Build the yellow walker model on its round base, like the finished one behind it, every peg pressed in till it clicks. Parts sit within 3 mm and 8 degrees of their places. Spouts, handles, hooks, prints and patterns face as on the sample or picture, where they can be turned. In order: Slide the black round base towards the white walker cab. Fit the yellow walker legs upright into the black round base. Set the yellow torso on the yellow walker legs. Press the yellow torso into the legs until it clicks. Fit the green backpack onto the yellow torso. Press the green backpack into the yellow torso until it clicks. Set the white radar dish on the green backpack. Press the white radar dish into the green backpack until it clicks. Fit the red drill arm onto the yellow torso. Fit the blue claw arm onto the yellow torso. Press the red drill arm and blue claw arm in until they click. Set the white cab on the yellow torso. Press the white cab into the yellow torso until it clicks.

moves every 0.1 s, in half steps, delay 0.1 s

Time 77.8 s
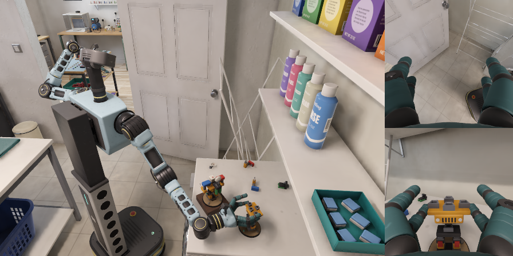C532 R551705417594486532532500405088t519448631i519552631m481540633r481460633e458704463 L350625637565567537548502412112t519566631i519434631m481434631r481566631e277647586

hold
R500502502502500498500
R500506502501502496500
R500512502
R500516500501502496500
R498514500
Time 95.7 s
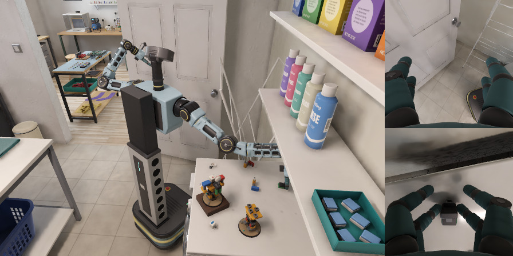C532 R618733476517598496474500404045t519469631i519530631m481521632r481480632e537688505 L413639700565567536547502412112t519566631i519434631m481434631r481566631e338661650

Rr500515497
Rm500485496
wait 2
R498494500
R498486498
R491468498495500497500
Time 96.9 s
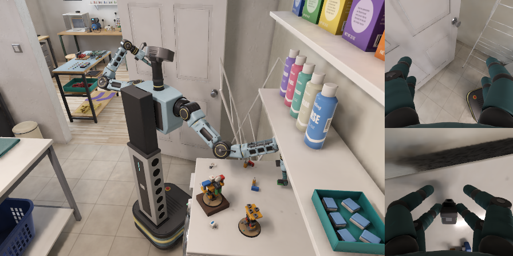C532 R613722474527595483474490404045t519469631i519530631m481520634r481480634e531694502 L413639700565567536547502412112t519566631i519434631m481434631r481566631e338661650

R424408474447480455500
R426402474447472457500
R433394474450464462500e399536482
R438386473454456468500e415518478
R447386473462452476500e437502475
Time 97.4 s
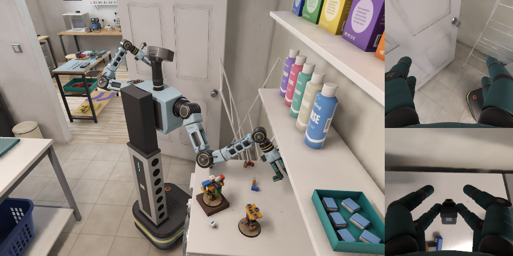C532 R600703469556573461483464408045t519469631i519530631m481520634r481480634e510707499 L413639700565567536547502412112t519566631i519434631m481434631r481566631e338661650

R455390475470450484500
R467412481478458493500
R478436486485468497500
R488462492
hold
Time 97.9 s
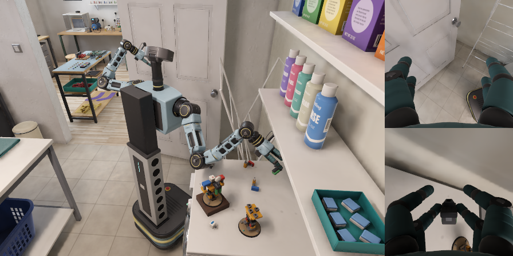C532 R593685465572561468505449414045t519469631i519530631m481520634r481480634e502706495 L412639700565566536547502412112t519566631i519434631m481434631r481566631e338661650

hold
R500498500
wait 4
R502502500
hold
hold
hold
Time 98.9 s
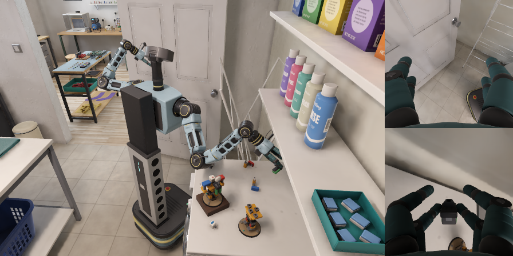C532 R593683465573561469506449415045t519469631i519530631m481520634r481480634e502706494 L412639700565566536547502412112t519566631i519434631m481434631r481566631e338661650

hold
B498500500
B492501499
B483501497
B473502496
B464502495
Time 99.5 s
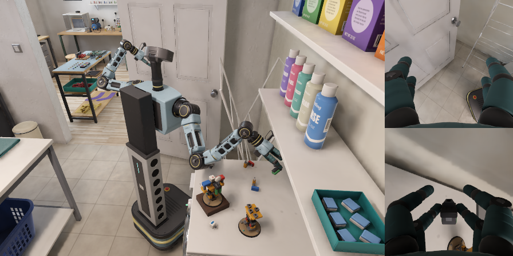C532 R591684463573561468506448415045t519469631i519530631m481520634r481480634e499706492 L412639699565567536547502412112t519566631i519434631m481434631r481566631e336661648

B455503494
B449504493
B443505492
B438505492
B434505491
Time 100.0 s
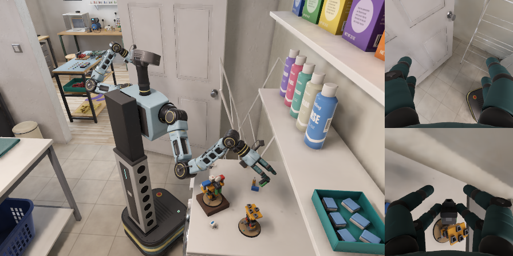C532 R570684443572561467504449414045t519469631i519530631m481520634r481480634e480706474 L396639683566567535545502411112t519566631i519434631m481434631r481566631e320661635

B432505491
B431505490
B432505490
B434505491
B437505491
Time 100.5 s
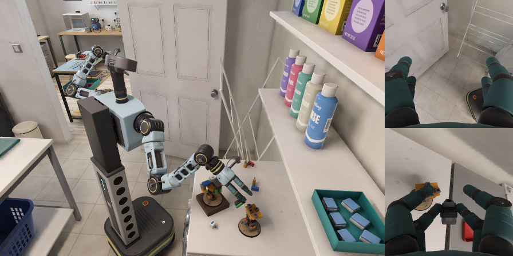C532 R539684414571561465501449414045t519469631i519530631m481520634r481480634e450706449 L373639661567566532542502409112t519566631i519434631m481434631r481566631e296661615

B440505492
B446504492
B453504494
B460503494
B468502496
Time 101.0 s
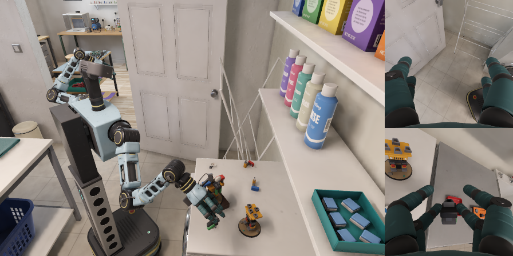C532 R514683393570561463499449414045t519469631i519530631m481520634r481480634e424706429 L354639644568566531539502408112t519566631i519434631m481434631r481566631e275661599

B477501497
B487501498
hold
hold
hold
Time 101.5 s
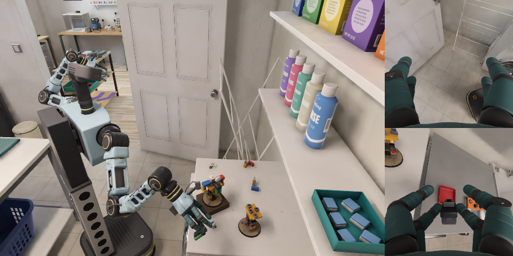C532 R502683384570561462498449414045t519469631i519530631m481520634r481480634e415706422 L346639636569566530538502408112t519566631i519434631m481434631r481566631e268661594

hold
hold
R507500505503498495500
R520500514506494490500
R546502529514488482500
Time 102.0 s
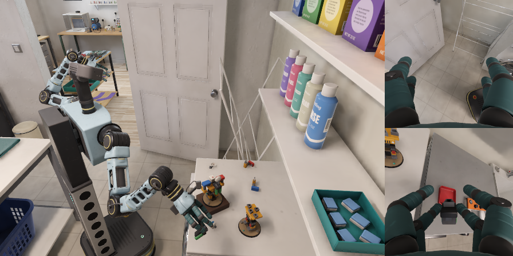C532 R503684384570561462498449414045t519469631i519530631m481520634r481480634e415706422 L346639636569566530538502408112t519566631i519434631m481434631r481566631e268661594

R567502540520482473500
R588504554528474463500
R605504562533470456500
R614506568536468451500e541526544
R619508571537466448500e543524545
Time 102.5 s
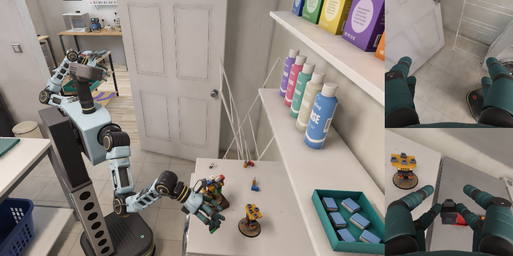C532 R516684392583551479501461408045t519469631i519530631m481520634r481480634e421709427 L347639636569566530538502408112t519566631i519434631m481434631r481566631e268661594

R621512573537466446500
R622514575539466446500
R621518573539468448500
R619520573539468448500
R617524570538468450500
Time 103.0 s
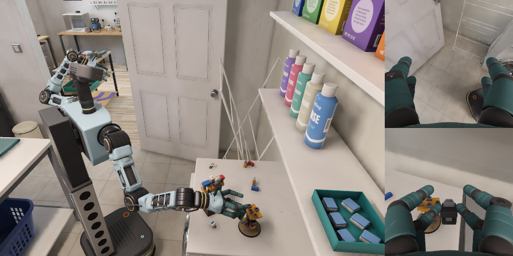C532 R540686407597521510513483402045t519469631i519530631m481520634r481480634e430713436 L347639637569566530538502408112t519566631i519434631m481434631r481566631e268661594

R607530566534470453500
R588536552528476461500
R565544541521484468500
R534548525514490480500
R513550513
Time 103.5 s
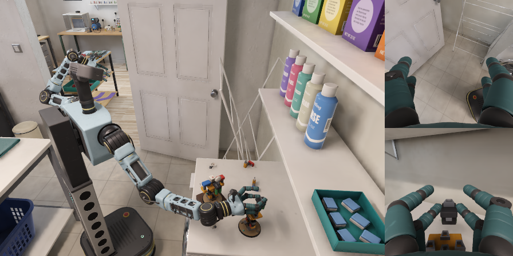C532 R560691419595489529529498404045t519469631i519530631m481520634r481480634e445709446 L347639637568567530538502408112t519566631i519434631m481434631r481566631e268661594

R499540504503498495500
R496530499
R496518499
hold
hold
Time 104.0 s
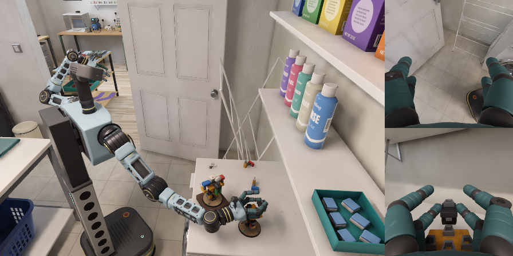C532 R561699420594483531531500405045t519469631i519530631m481520634r481480634e448709448 L347639637568567530538502408112t519566631i519434631m481434631r481566631e268661594

hold
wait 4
R498496498
hold
hold
R498498500
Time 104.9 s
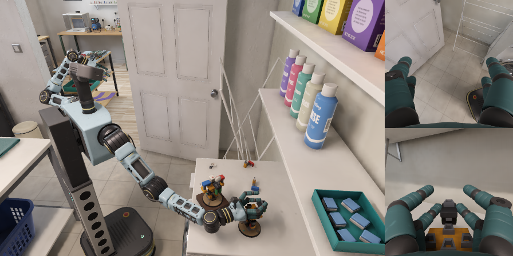C532 R561699420594484531531500405045t519469631i519530631m481520634r481480634e448709448 L347639637568567530538502408112t519566631i519434631m481434631r481566631e268661594

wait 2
R496500499
R491502498500500498500
R489506496502498498500
R487508497
R491512496502498498500
R493512497
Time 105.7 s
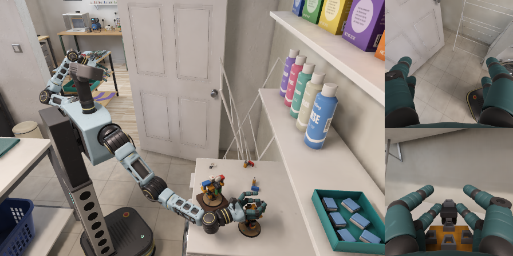C532 R560700420593483531532500405045t519469631i519530631m481520634r481480634e447709448 L347639637568567530538502408112t519566631i519434631m481434631r481566631e268661594

R498514498
hold
R500512498
hold
hold
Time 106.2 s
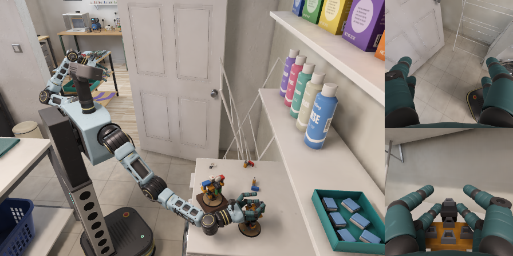C532 R559701420593481532532499405045t519469631i519530631m481520634r481481634e447709448 L346639637569566530538502408112t519566631i519434631m481434631r481566631e268661594

R502506500
R502502500
R500496500
R500492500
R500492500
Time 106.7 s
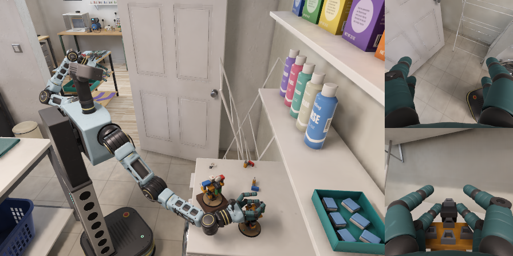C532 R559701420593481532532500405045t519469631i519530631m481520634r481481634e447709448 L346639637569566530538502408112t519566631i519434631m481434631r481566631e268661594

hold
R498494498
R498494498
hold
hold
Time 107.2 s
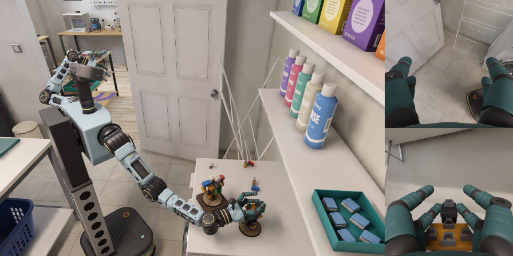C532 R559700420593482532532500405045t519469631i519530631m481520634r481481634e447709448 L347639637568567530538502408112t519566631i519434631m481434631r481566631e268661594

hold
R500500502498502502500
R502502502497502507500
R505506503495502507500
R504510501497502507500
R502510502
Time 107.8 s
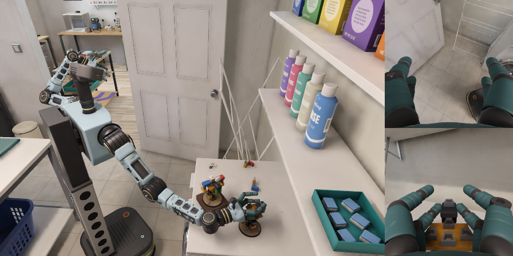C532 R560700420594485531531499405045t519469631i519530631m481520634r481481634e447710448 L347639637568567530538502408112t519566631i519434631m481434631r481566631e268661594

R500512500
hold
R502512500
R502512500
hold
hold
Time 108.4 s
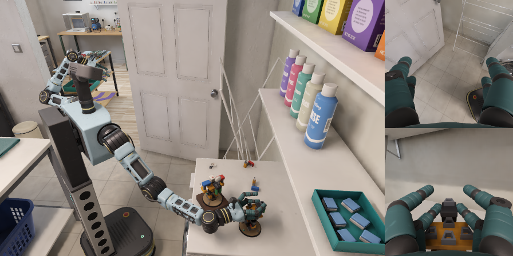C532 R560701420594486531531499405045t519469631i519530631m481520634r481481634e447709448 L346639637569566530538502408112t519566631i519434631m481434631r481566631e268661594

R502506500
R502500500
R502496500
R502492500
R500492500
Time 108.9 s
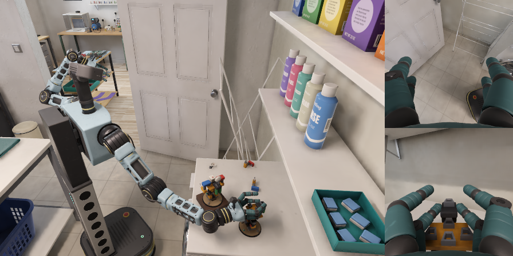C532 R560700420594486531531500405045t519469631i519530631m481520634r481481634e446710448 L347639637569566530538502408112t519566631i519434631m481434631r481566631e268661594

R500492500
hold
hold
hold
hold
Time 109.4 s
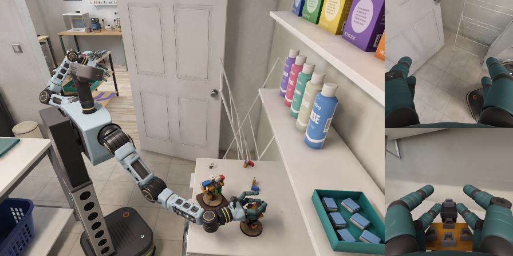C532 R560700420594487531531500405045t519469631i519530631m481520634r481481634e446710448 L347639637568567530538502408112t519566631i519434631m481434631r481566631e268661594

R498500500499500504500
R500502500497502507500
R500506500497502507500
R500510500497502505500
R498512500
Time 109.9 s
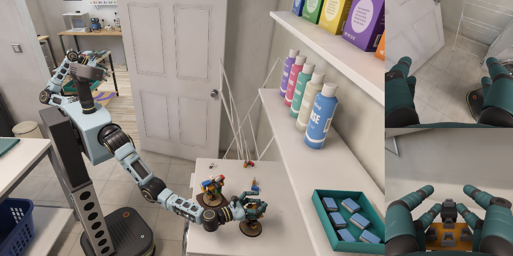C532 R561700420595489530530500405045t519469631i519530631m481520634r481481634e446710447 L347639637568567530538502408112t519566631i519434631m481434631r481566631e268661594

R498512500498500502500
hold
hold
hold
R500506500
R500500500
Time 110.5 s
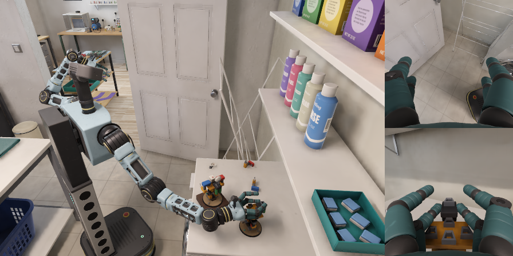C532 R560701420595490530530499405045t519469631i519530631m481520634r481481634e446710447 L346639637569566530538502408112t519566631i519434631m481434631r481566631e268661594

R500494500
R500490500
hold
hold
R498494498
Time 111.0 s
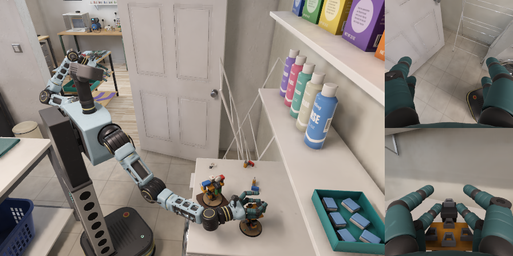C532 R561700420595491530530499405045t519469631i519530631m481520634r481481634e446710447 L347639637568567530538502408112t519566631i519434631m481434631r481566631e268661594

hold
hold
hold
R500496500
R500494502
hold
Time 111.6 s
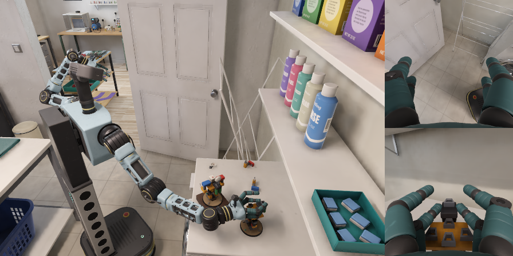C532 R561699420595491530530499405045t519469631i519530631m481520634r481481634e446710447 L347639637568567530538502408112t519566631i519434631m481434631r481566631e268661594

hold
R498500500
R498504500
R498506498
R498506498
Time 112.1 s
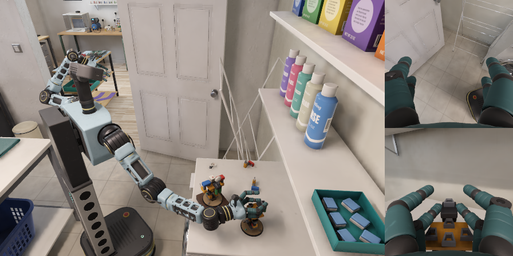C532 R561700420595491530530499405045t519469631i519530631m481520634r481481634e446710447 L347639637568567530538502408112t519566631i519434631m481434631r481566631e268661594

R498506498
R498506500
R498506500
hold
hold
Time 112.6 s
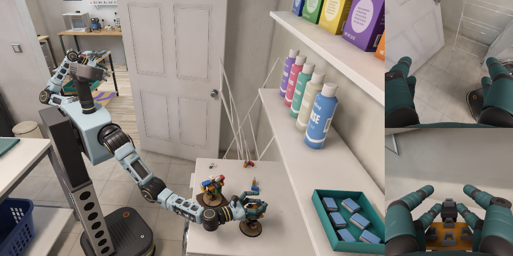C532 R561700420595491530530499405045t519469631i519530631m481520634r481481634e446710447 L347639637569566530538502408112t519566631i519434631m481434631r481566631e268661594

hold
R500506500
R500508500
R500512500
R500516500
R500518500
R500518500
hold
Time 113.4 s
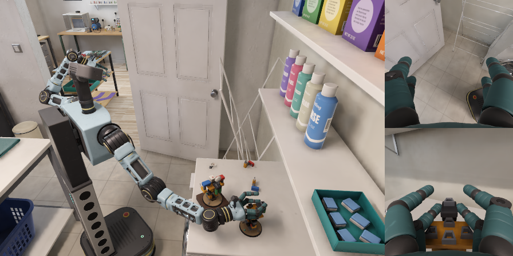C532 R561701420595490530530499405045t519469631i519530631m481520634r481481634e446709447 L346639637569566530538502408112t519566631i519434631m481434631r481566631e268661594

R502516500
hold
hold
hold
R502506500
R500500500
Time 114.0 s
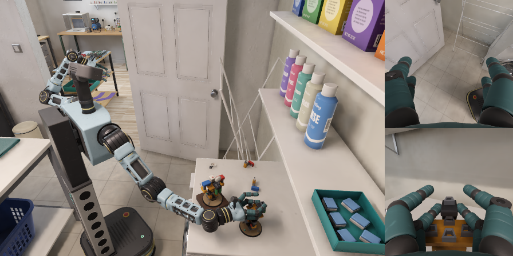C532 R561702420595490530530499405045t519469631i519530631m481520634r481481634e446710447 L346639637569566530538502408112t519566631i519434631m481434631r481566631e268661594

R500498500
R500498500
R498498500
hold
hold
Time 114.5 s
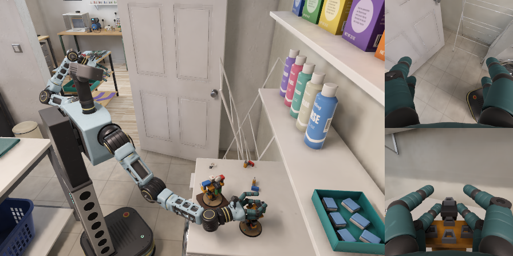C532 R561701420595491530530499405045t519469631i519530631m481520634r481481634e446710447 L347639637568567530538502408112t519566631i519434631m481434631r481566631e268661594

hold
Rm500506500r500493500
Rm500512500r500488500
Rm500514499r500486499
Rm500509499r500491499
Rm500500498r500500498
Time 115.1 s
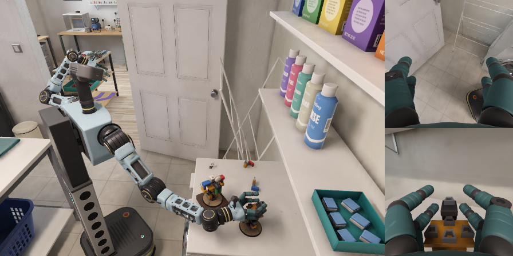C532 R561701421595491530530499405045t519469631i519530631m481529634r481472634e445710447 L347639637568567530538502408112t519566631i519434631m481434631r481566631e268661594

Rm500496498r500504498
Rm500495499
Rm500497499
hold
hold
R500488500
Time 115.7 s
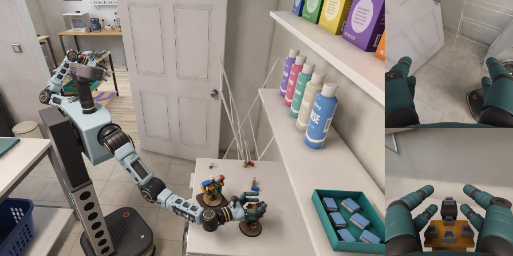C532 R561701421595491530530499405045t519469631i519530631m481527631r481472631e445710447 L347639637568567530538502408112t519566631i519434631m481434631r481566631e268661594

R500478500
R502464502499500506500
R505458503497500513500
R509462504496500519500
R511472504494502520500
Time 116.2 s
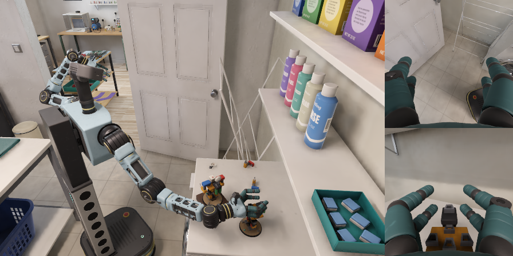C532 R561696421595495530530500405045t519469631i519530631m481527631r481472631e445709446 L347639637568567530538502408112t519566631i519434631m481434631r481566631e268661594

R509484502495502515500
hold
R500496500499500504500
hold
hold
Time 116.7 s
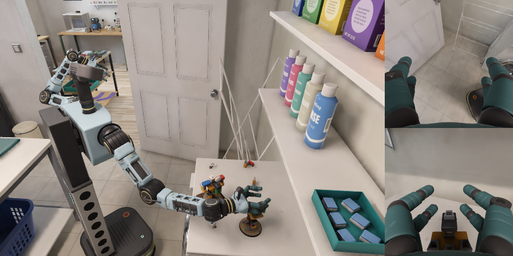C532 R563694421596503529529500404045t519469631i519530631m481527631r481472631e445707443 L347639637568567530538502408112t519566631i519434631m481434631r481566631e268661594

hold
Rm500493500r500508500
Rm500488501r500512501
Rm500488501r500512501
Rm500487500r500512500
Rr500509499
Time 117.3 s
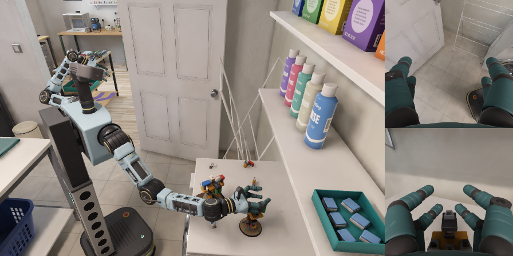C532 R563694421595504530530500404045t519469631i519530631m481517632r481483632e445707442 L347639637568567530538502408112t519566631i519434631m481434631r481566631e268661594

hold
Rm500498499
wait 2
R498502498
R498508498
R498512498
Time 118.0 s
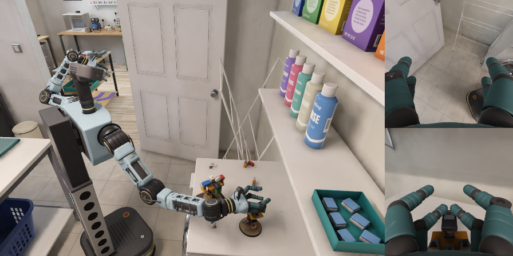C532 R563694421595504530530500404045t519469631i519530631m481510631r481490631e445707442 L347639637568567530538502408112t519566631i519434631m481434631r481566631e268661594

R498514500
R498514500
R498516500
R498518498
R500522498m500499500
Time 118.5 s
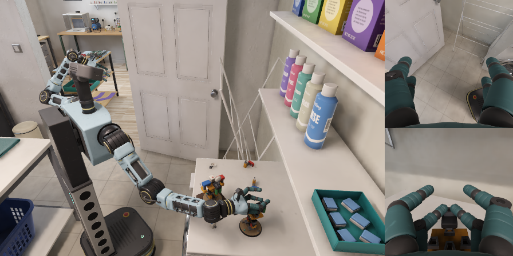C532 R562696421596503529529500404045t519469631i519530631m481510631r481491631e445708443 L346639637569566530538502408112t519566631i519434631m481434631r481566631e268661594

R502524498
R502524500m500498500
Rm500497500
R504520499m500496499
hold
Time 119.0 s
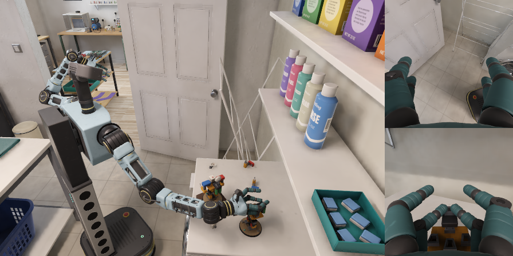C532 R562697421596502529529500404045t519469631i519530631m481510632r481490631e445708444 L346639637569566530538502408112t519566631i519434631m481434631r481566631e268661594

hold
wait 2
R502518500
R502520500
R500524498
R500524498
